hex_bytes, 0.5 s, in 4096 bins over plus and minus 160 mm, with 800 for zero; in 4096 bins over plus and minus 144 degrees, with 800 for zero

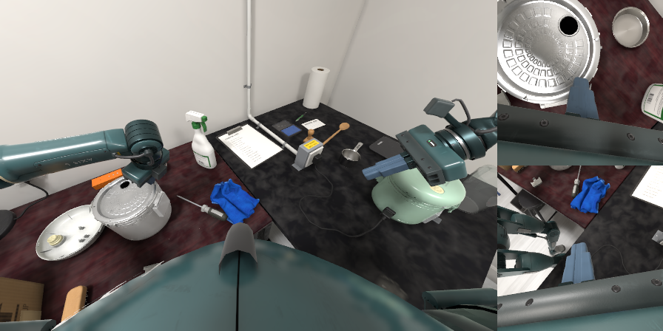R 274 286 239, -70 71 8, 13 1 99, 0. L -304 407 315, -40 90 16, 38 0 93, 0. Base. Head -2 47. Camera 581, 0 74 68, 100 0 0

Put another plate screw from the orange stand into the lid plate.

800800800800800800F8B800800800800800800E1D800800800800800
